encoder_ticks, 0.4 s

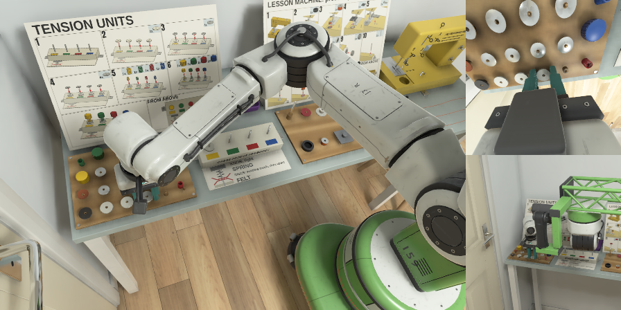R joints 83 87 -106 110 81 -76 116, 740 -300 18, 0 0 -100, -100 -5 0, 27. Torso joints 367. Base. Camera 722 42 704, -26 -49 -83, -95 30 12
2991,3036,839,3296,2975,1186,3364,27,367,0,0,2048

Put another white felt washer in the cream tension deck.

3016,3088,885,3333,3035,1160,3361,21,365,0,0,2048
